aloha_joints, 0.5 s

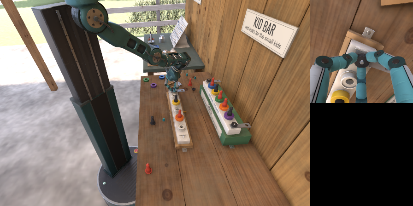R joints -75 43 33 25 -106 39, 155 453 70, 1 2 -100, 81 58 2, 19, tips 0 -17 151, 16 9 152, -16 9 151. Torso joints 840. Base. Camera 681 -364 747, -50 58 -64, 78 62 -5
[-1.309, 0.754, 0.573, 0.436, -1.850, 0.687, 0.13, 0.000, -0.017, 0.151, 0.016, 0.009, 0.152, -0.016, 0.009, 0.151, 0.840, 0.000, 0.000, 0.000]

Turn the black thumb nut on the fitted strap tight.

[-1.254, 0.455, 1.132, 0.690, -1.497, 1.685, 0.26, 0.000, 0.021, 0.123, -0.029, -0.016, 0.106, 0.026, -0.015, 0.109, 0.841, 0.000, 0.000, 0.000]
